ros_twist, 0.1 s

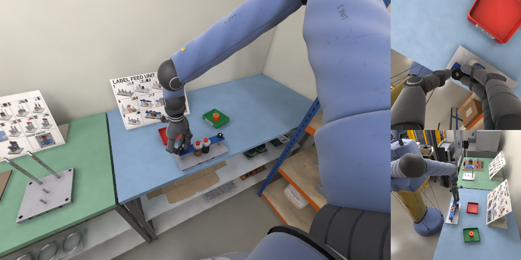R 599 -108 107, 0 0 -100, 58 -81 0, 19, tips 0 -21 176, 15 20 178, -15 21 178. Base. Camera 135 -31 674, 68 -23 -70, -32 -95 0

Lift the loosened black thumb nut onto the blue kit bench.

twist: {linear: {x: -0.005, y: -0.001, z: 0.010}, angular: {x: -0.01, y: 0.00, z: 0.11}}
gripper: {position: 0.005}
thumb: {thumb_x: 0.000, thumb_y: 0.000, thumb_z: 0.000}
index: {index_x: 0.000, index_y: 0.000, index_z: 0.000}
middle: {middle_x: 0.000, middle_y: 0.000, middle_z: 0.000}
cmd_vel: {linear: {x: 0.000, y: 0.000}, angular: {z: 0.00}}
